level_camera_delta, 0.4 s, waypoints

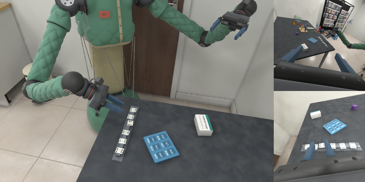R -67 598 607, 84 54 -7, -6 -3 -100, 31. L 403 405 901, -67 30 -68, -71 -2 70, 110. Camera 704, 0 64 76, 100 0 0

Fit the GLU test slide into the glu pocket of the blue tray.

R518536494504500502500 L500500500500500500500
